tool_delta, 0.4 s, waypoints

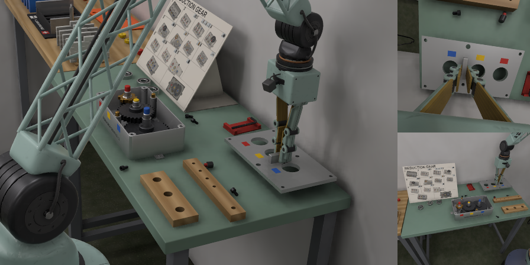R 261 802 1453, 0 100 -1, -43 1 90, 13. Base. Camera 869, 2 46 89, 100 -5 0

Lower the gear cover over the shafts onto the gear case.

R585601430499500500487 B500500500
